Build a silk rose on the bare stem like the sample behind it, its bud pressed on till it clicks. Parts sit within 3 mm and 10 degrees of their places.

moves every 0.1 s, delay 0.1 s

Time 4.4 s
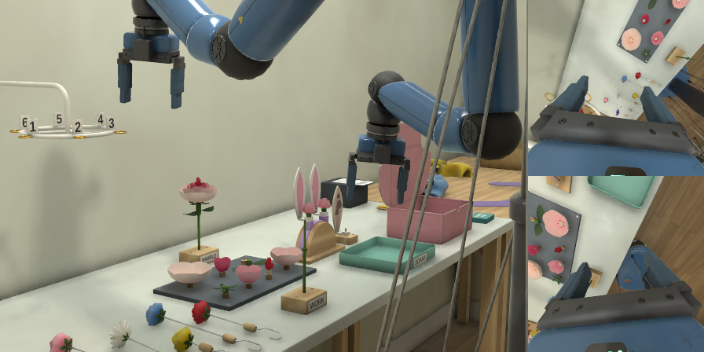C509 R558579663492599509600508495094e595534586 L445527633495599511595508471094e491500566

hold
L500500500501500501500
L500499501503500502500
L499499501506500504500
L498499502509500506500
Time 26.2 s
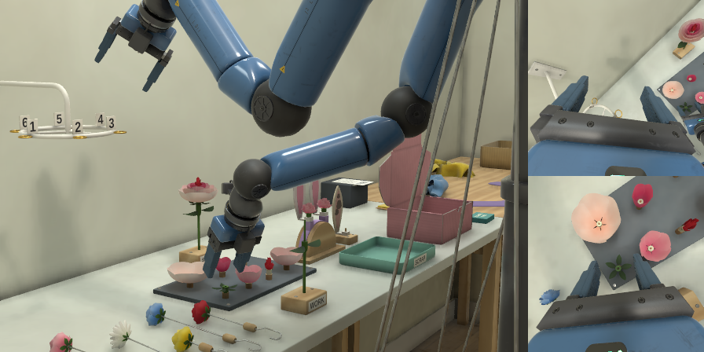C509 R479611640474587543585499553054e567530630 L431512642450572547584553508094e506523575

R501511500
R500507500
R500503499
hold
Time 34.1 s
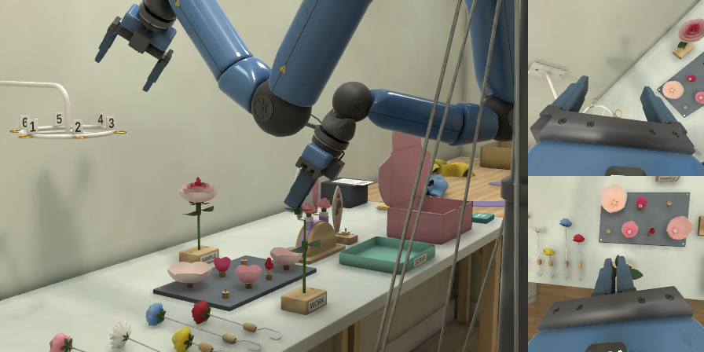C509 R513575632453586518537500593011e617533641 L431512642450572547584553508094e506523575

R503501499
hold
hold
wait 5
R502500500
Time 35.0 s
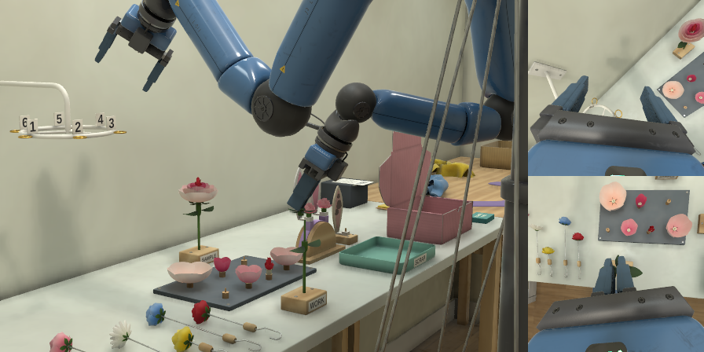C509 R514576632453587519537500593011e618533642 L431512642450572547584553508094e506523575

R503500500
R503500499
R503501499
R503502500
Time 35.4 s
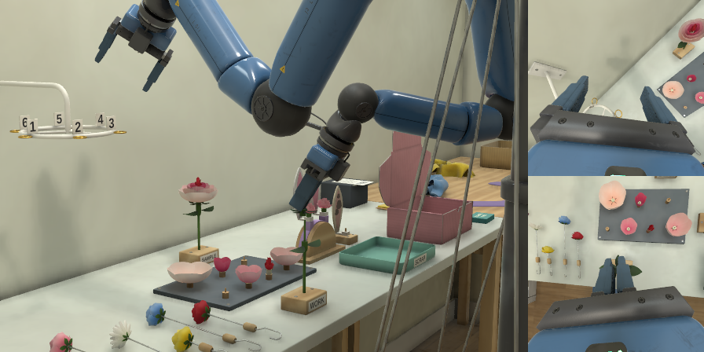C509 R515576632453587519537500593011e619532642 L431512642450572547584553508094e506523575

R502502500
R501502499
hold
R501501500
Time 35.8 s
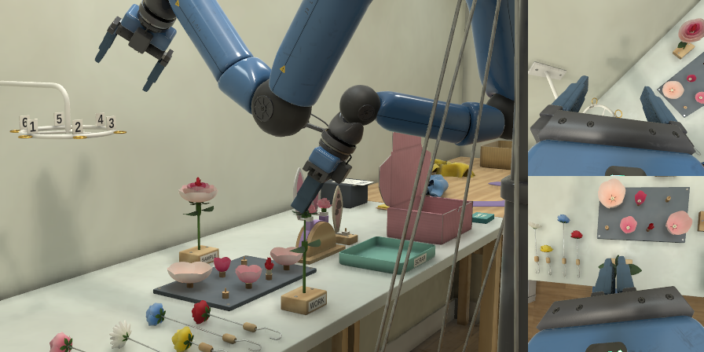C509 R516577631453587519537500593011e620532643 L431512642450572547584553508094e506523575

hold
hold
hold
R500501500
R500502500
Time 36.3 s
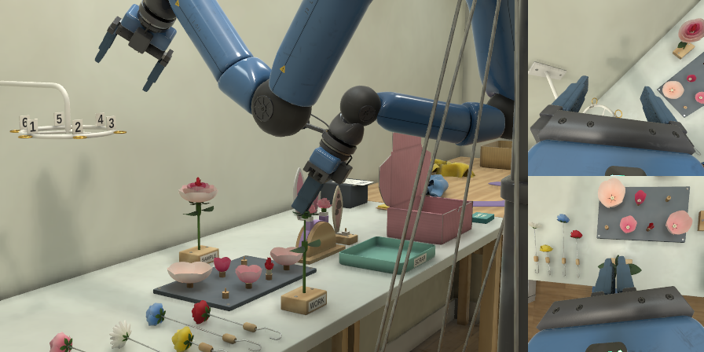C509 R516577632453587519537500593011e620532643 L431512642450572547584553508094e506523575

R500503500
R500503500
R500502500
R500502500
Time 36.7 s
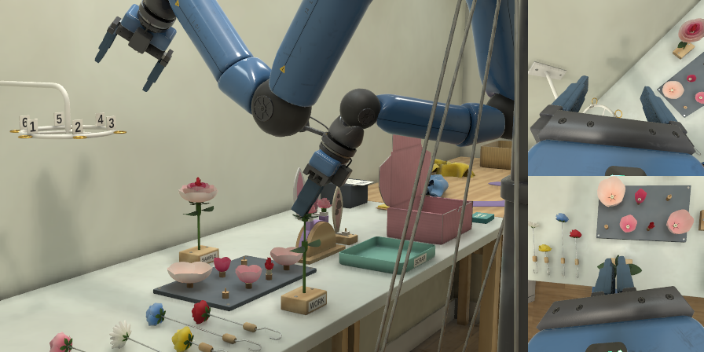C509 R516579632454587519537500593011e620532643 L431512642450572547584553508094e506523575

R500502500
R500502500
hold
hold
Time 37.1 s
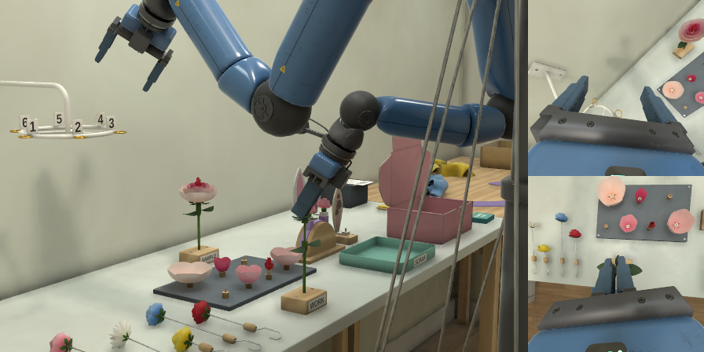C509 R516580632453587519537500593011e620532643 L431512642450572547584553508094e506523575

hold
R500502500
R500506500
R500509500
R500510500
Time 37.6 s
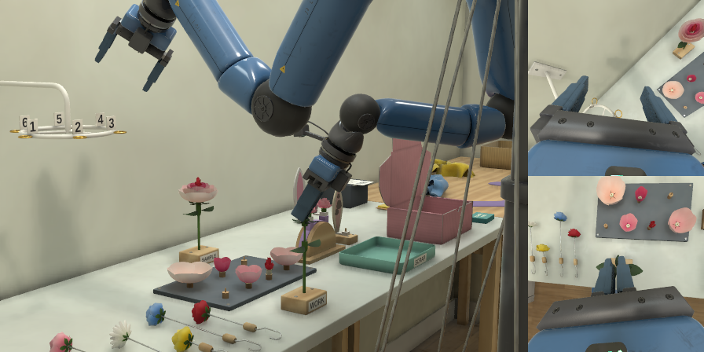C509 R516582632454587519537500593011e620532643 L431512642450572547584553508094e506523575

R500511500
R500511500
R500509500
R500506500
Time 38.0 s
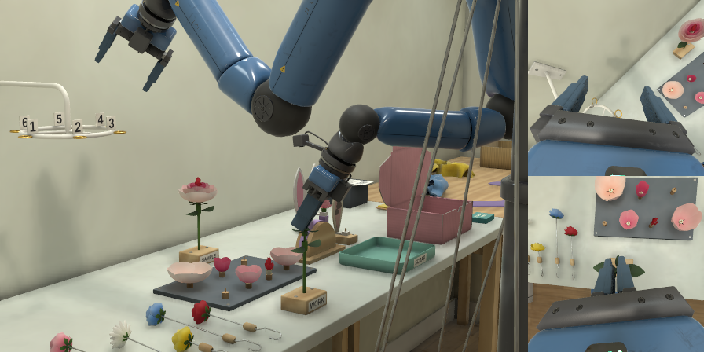C509 R516586632454587519537500593011e620532643 L431512642450572547584553508094e506523575

R500504500
hold
hold
R500500500
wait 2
R500501500
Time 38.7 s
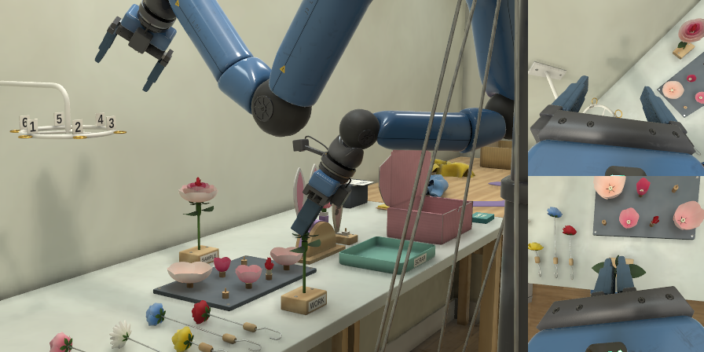C509 R516588632453587519537500593011e620532643 L431512642450572547584553508094e506523575

R500502500500500500540
R500501500500500500540
R500500500500500500540
R500500500500500500540
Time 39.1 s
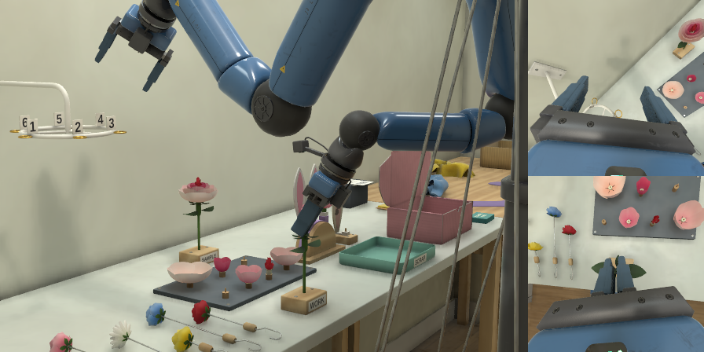C509 R516589632454587519537500593011e620532643 L431512642450572547584553508094e506523575

R500500500500500500540
R500500500500500500533
hold
hold
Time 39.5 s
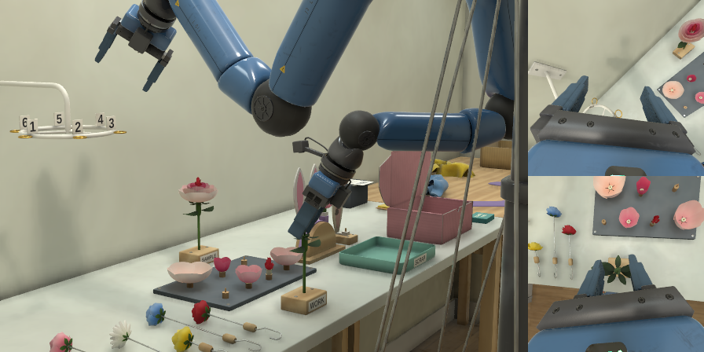C509 R516589632454587519537500593050e620532643 L431512642450572547584553508094e506523575

hold
hold
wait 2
R501493500
R501487500
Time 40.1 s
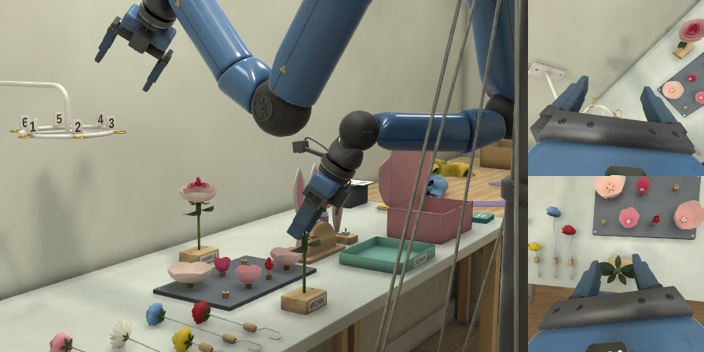C509 R516588632454587519537500593056e620532643 L431512642450572547584553508094e506523575

R500483499
R499481500500500500492
R494483502
R487488505
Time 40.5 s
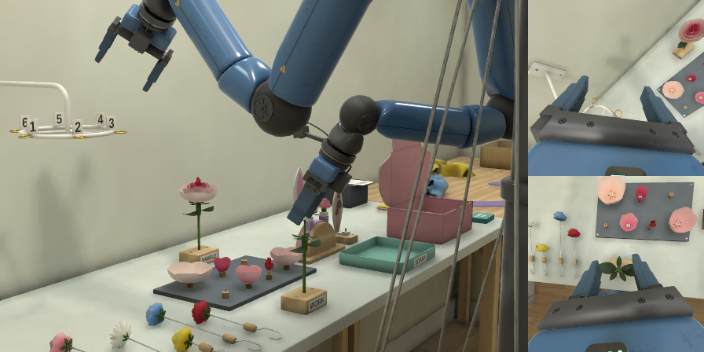C509 R516581632454587518537500593056e620532643 L431512642450572547584553508094e506523575

R475494511
R464501516500501500500
R457506518
R455510519501501500500
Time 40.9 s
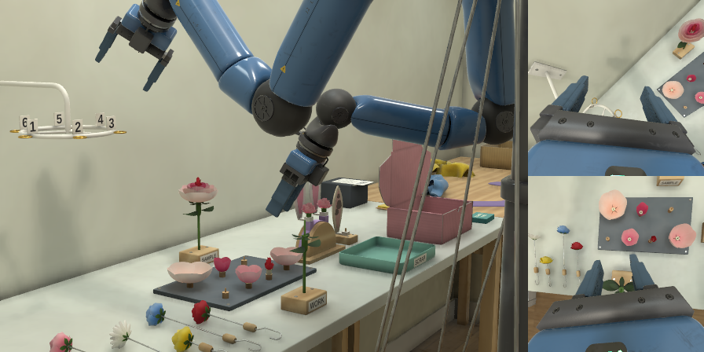C509 R503579637454587519538501593048e611534639 L431512642450572547584553508094e506523575

R457514519
R458517518500501500500
R459520518
R460522517
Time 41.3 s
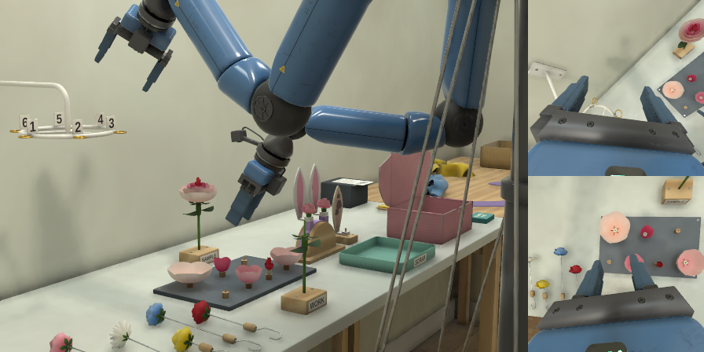C509 R484586646454587520539500592048e593535636 L431512642450572547584553508094e506523575

R461523516
R461523516
R465523515
R470522513
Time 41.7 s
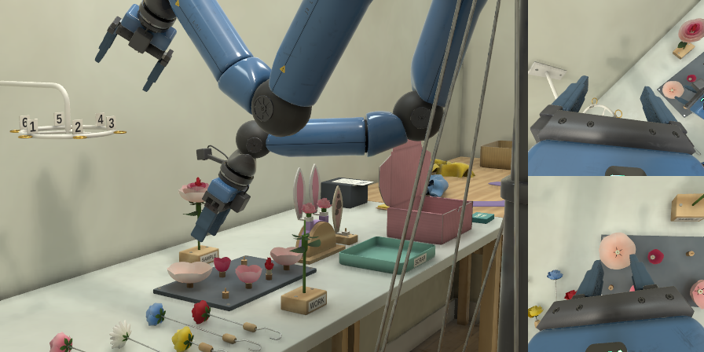C509 R466597654454587520539500592048e574532637 L431512642450572547584553508094e506523575

R481518508
R491514503
R497510500
R499506500
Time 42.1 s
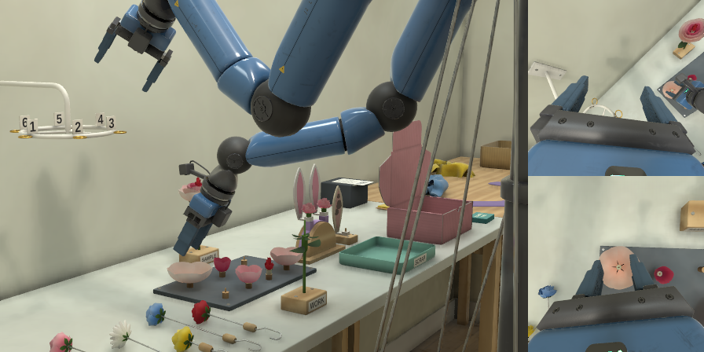C509 R458604657454587520539500592048e561528639 L431512642450572547584553508094e506523575

hold
hold
hold
R501507499
R501514499
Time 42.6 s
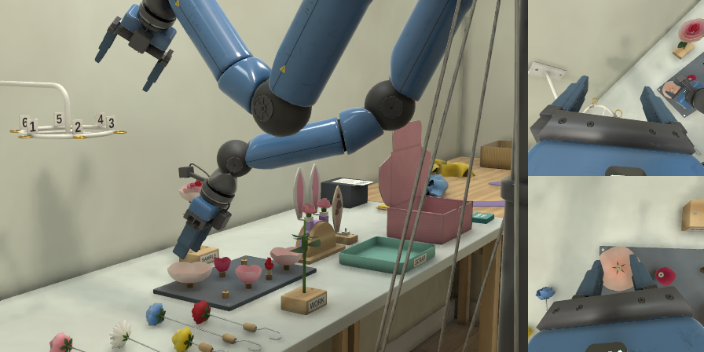C509 R458605657454587520539500592048e560527639 L431512642450572547584553508094e506523575

R501515500
R500514500
R501512500
R501508500
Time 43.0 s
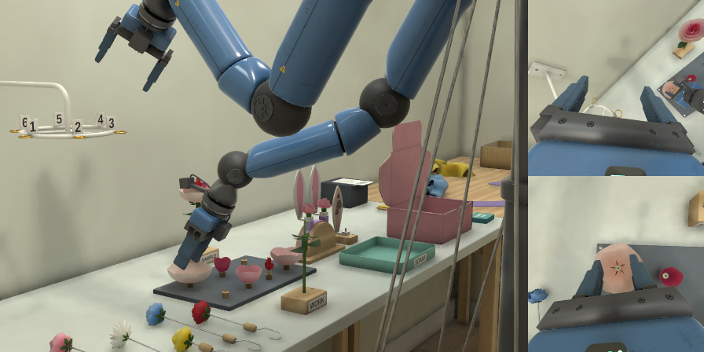C509 R459612657454587520539500592048e557526640 L431512642450572547584553508094e506523575

R500505500
R500503500500500500516
R500500500
hold
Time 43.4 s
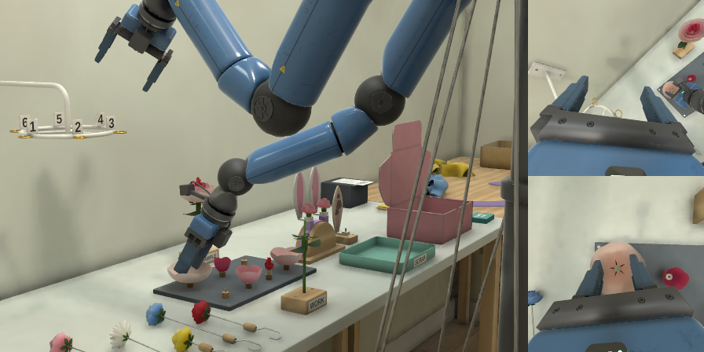C509 R459615657454587520539500592048e555525640 L431512642450572547584553508094e506523575

hold
hold
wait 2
R500498500
R500496500
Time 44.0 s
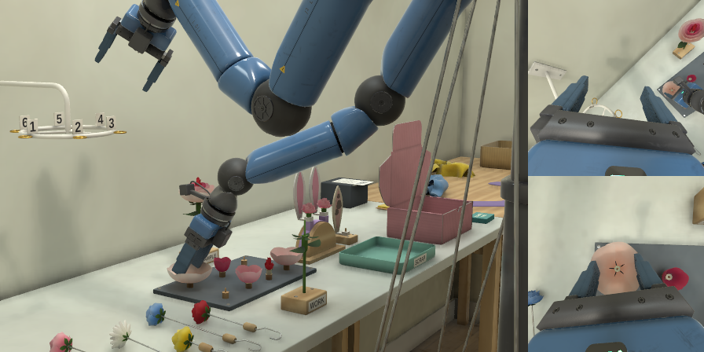C509 R459614657454587520539500592063e555525640 L431512642450572547584553508094e506523575

R500492500
R500488500
R501483499
R504478498
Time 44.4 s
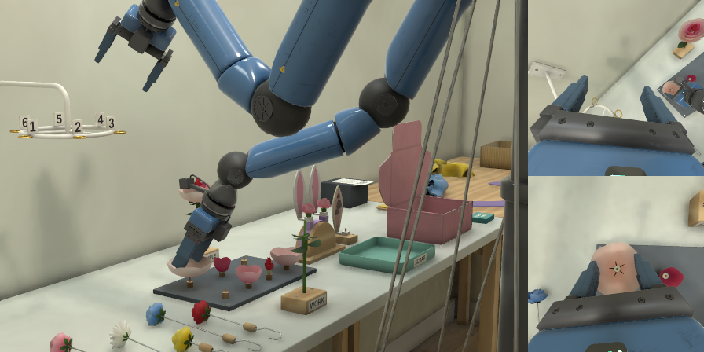C509 R459610657454587520539500592063e558526640 L431512642450572547584553508094e506523575

R511469495500501500500
R517461493500502500500
R522458491500502500500
R525458490500502500500
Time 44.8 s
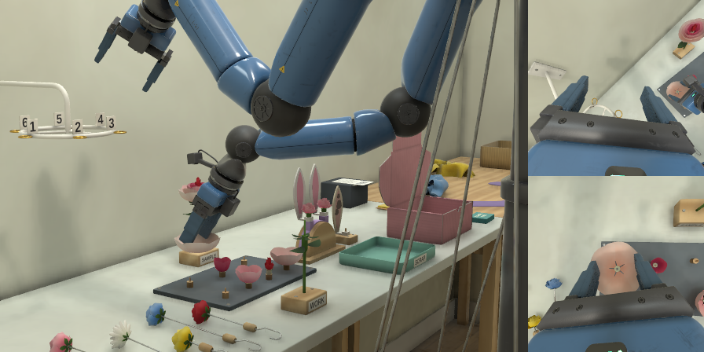C509 R464595655454587520541500591063e568530638 L431512642450572547584553508094e506523575

R528459488500502500500
R530462487500502500500
R534467486
R538472484
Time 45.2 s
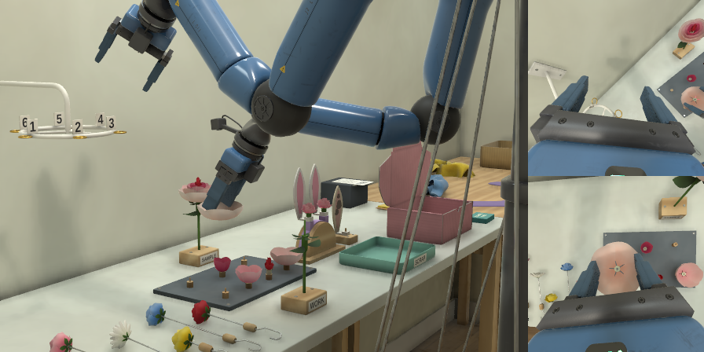C509 R477578649455587521543500590063e582534636 L431512642450572547584553508094e506523575

R542480481
R545487480500499500500
R546494480500498500500
R546498480500497499500
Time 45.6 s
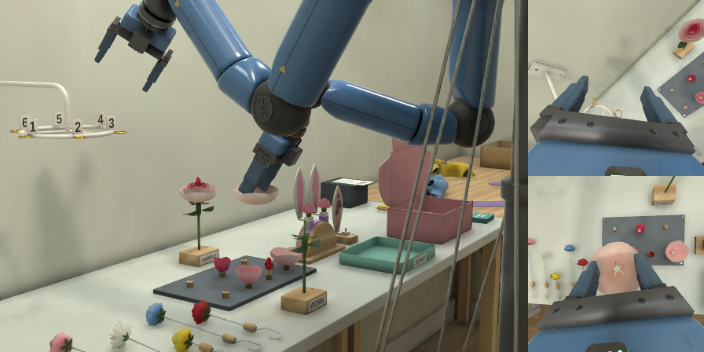C509 R496569641454586521542501591063e598535636 L431512642450572547584553508094e506523575

R543501481500497499500
R537505483500498500500
R526509488
R515510494
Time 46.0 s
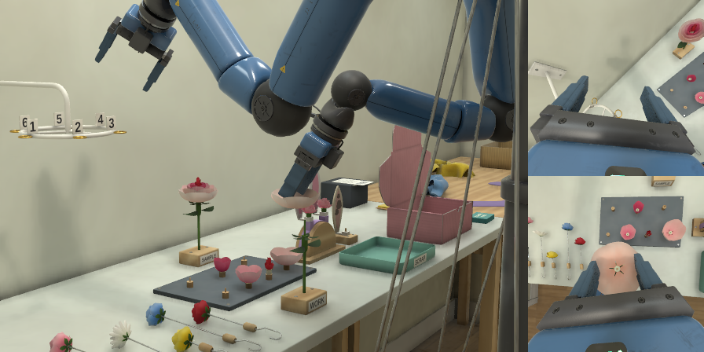C509 R514571632454586520539500592063e616533641 L431512642450572547584553508094e506523575

R507509497
R503506498
R501503499
hold
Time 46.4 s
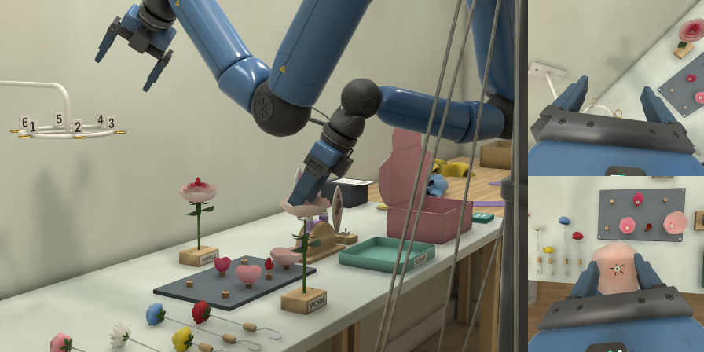C509 R517574631454587519539500592063e620532643 L431512642450572547584553508094e506523575

hold
hold
R500502501
R501505501
R501505501
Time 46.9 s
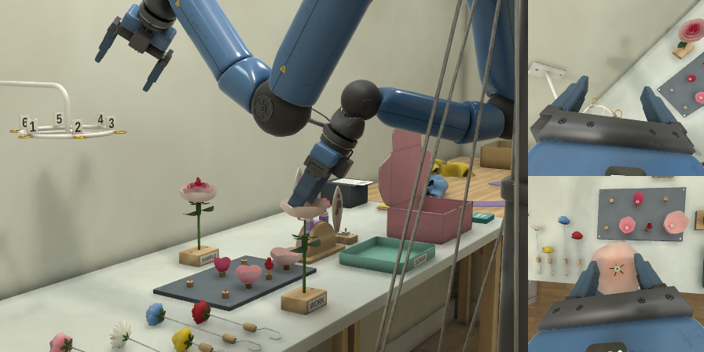C509 R517575631454587519539500592063e620532643 L431512642450572547584553508094e506523575

R500504500
R500505500
R500506500
R500507500
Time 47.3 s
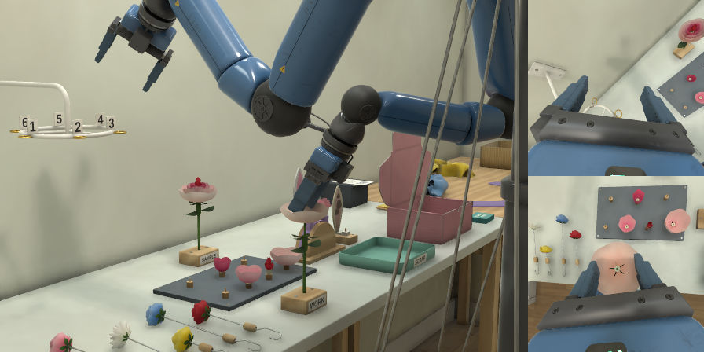C509 R517577632454587519539500592063e620532643 L431512642450572547584553508094e506523575

R500508500
R500509500
R500509500
R501508500
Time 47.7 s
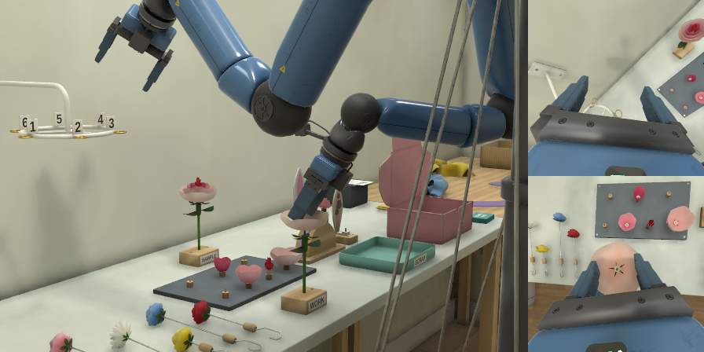C509 R517581632454587519539500592063e620532643 L431512642450572547584553508094e506523575

R501506500
R500504499
R500503499
hold
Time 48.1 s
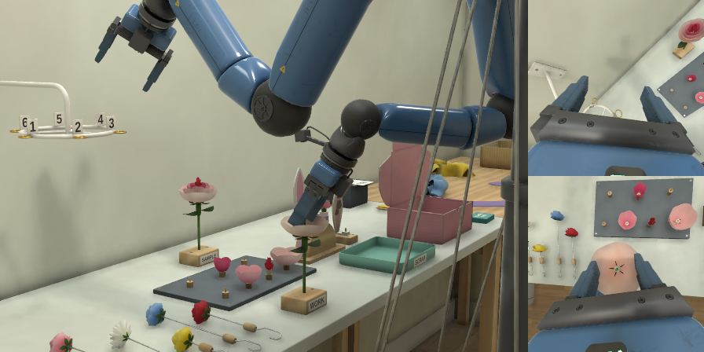C509 R517583631454587520539500592063e620532643 L431512642450572547584553508094e506523575

hold
R500501500500500500490
R500501500500500500490
R500501500500500499490
hold
R500500500
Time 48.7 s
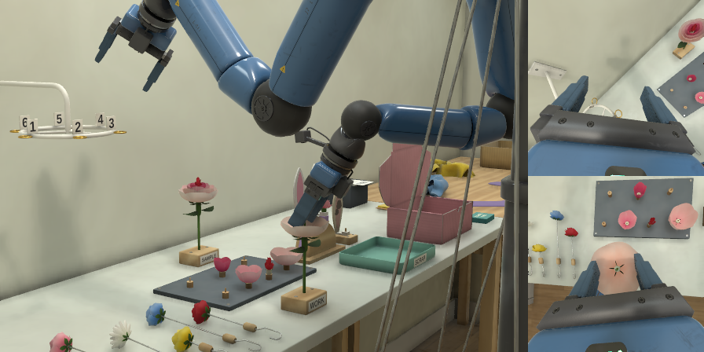C509 R517584631454587520539500592063e620532643 L431512642450572547584553508094e506523575

R500499500500500501495
hold
hold
hold
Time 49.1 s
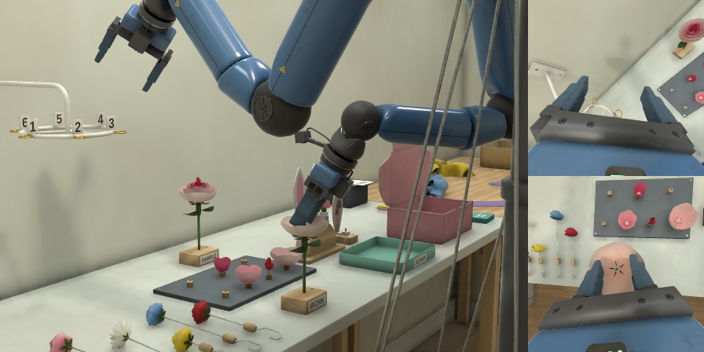C509 R517584632454586520539500592048e620532643 L431512642450572547584553508094e506523575

hold
R500491500
R500483501500500500482
R499483507500501500500
